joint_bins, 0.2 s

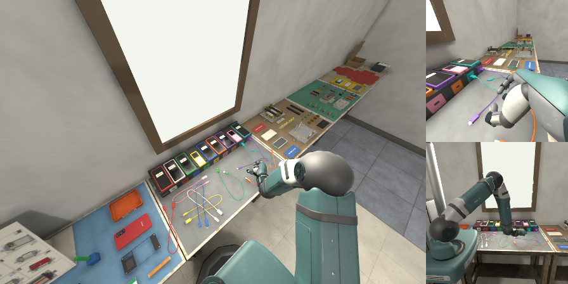R joints -46 50 120 -46 58, 437 438 74, -2 71 -71, 100 6 2, 15, tips 17 26 107, 17 68 108, 7 43 74. Torso joints 698. Base. Head 52 50. Camera -13 234 825, 40 51 -77, 79 -62 0

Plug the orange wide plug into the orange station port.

128 127 132 125 128 40 128 128 128 128 128 128 128 128 128 128 128 128 128 128 128
